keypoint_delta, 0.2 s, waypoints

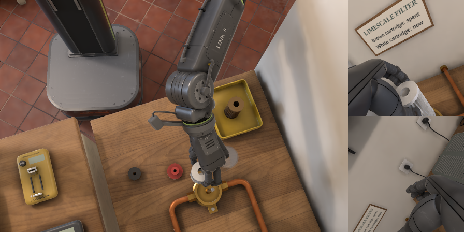R -362 516 145, 93 3 -36, -34 35 -87, 81, tips 13 -10 103, 18 89 104, 3 90 105, -11 90 102, -24 88 86. L 55 733 65, -8 95 -30, -54 21 81, 37, tips 12 -15 104, 20 -64 105, 5 -64 105, -8 -34 48, -18 -34 44. Base. Camera 960, 0 97 25, 100 0 0

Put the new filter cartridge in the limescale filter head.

R500500500500500501500500501 L529489471510496484495501510t501486497i499507499m500508498r500500500l500500500 B500500500
